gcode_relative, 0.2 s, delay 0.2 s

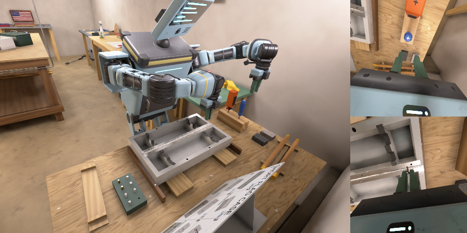R 364 121 136, 0 1 -100, -1 100 1, 8. L 437 378 272, 0 -1 -100, -1 100 -1, 28. Base. Camera 886 -519 643, -66 52 -54, 59 81 6

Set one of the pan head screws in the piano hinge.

T1 G91 G1 X-33.0 Y-32.7 Z2.9 A-0.5 B-0.5 C0.0 S0.0
